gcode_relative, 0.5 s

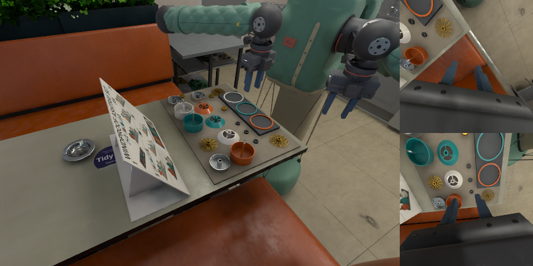R 584 74 989, 1 -1 -100, -99 16 -1, 40. L 510 334 986, 0 0 -100, -42 91 0, 41. Base. Camera 1152 432 1351, -49 -55 -68, -75 66 1

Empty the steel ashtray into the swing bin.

T1 G91 G1 X50.2 Y-104.5 Z11.7 A-0.1 B-1.7 C3.4 S40.0
T2 G91 G1 X0.4 Y-0.8 Z0.1
